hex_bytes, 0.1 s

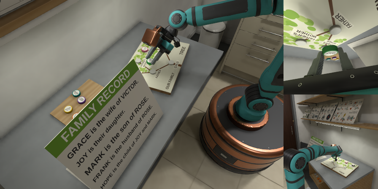R 31 670 741, -58 72 -38, 54 0 -84, 37. Base. Camera 763, -2 79 61, 100 2 0

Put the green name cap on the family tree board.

8FA80E75A8547F885FC17800800800
